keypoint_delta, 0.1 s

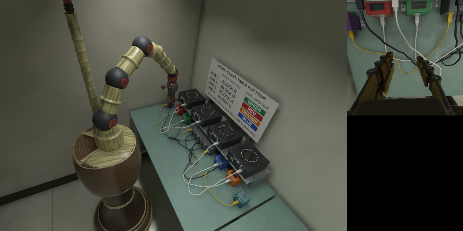R 46 918 1243, 4 100 3, 44 1 -90, 50. Base. Camera 1164, 4 65 76, 100 -7 0

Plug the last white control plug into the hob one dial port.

R459484472496500497496499497 B500500500
